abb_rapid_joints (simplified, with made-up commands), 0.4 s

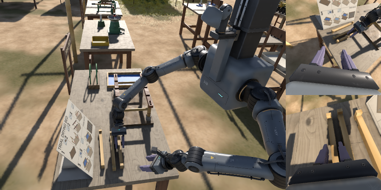R joints 59 26 -89 48 -39 26 -147, 599 -129 34, 13 67 -73, 98 -19 0, 34. L joints 76 62 -95 107 -28 -1 -100, 555 183 242, 44 -59 -67, -77 -64 6, 52. Torso joints 499. Base. Camera 839 727 1079, -33 -75 -58, -93 36 6
T_ROB_R: MoveAbsJ [58.8,26.2,-89.1,47.9,-39.1,25.8,-147.5], v10, fine, tool0;
T_ROB_R: g_MoveTo 33.9;
T_ROB_L: MoveAbsJ [75.8,62.0,-94.9,106.9,-28.2,-0.7,-100.3], v10, fine, tool0;
T_ROB_L: g_MoveTo 51.9;
Set_torso [498.8];
Set_base [0.0,0.0,0.0];

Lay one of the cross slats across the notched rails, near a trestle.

T_ROB_R: MoveAbsJ [58.2,24.6,-89.9,45.0,-38.1,27.0,-148.2], v30, fine, tool0;
